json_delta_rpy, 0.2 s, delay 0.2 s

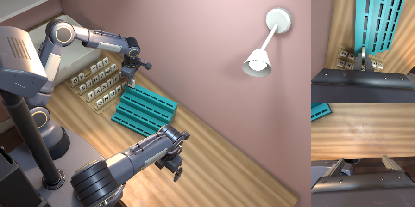R 261 -321 281, 0 0 -100, 0 -100 0, 110. L 543 126 185, 0 0 -100, -97 -24 0, 7. Base. Camera -168 -573 1342, 48 36 -80, 66 -75 6

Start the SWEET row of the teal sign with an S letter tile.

{"left": {"position": {"x": -0.3, "y": -1.0, "z": -4.6}, "grip": 0.00}}
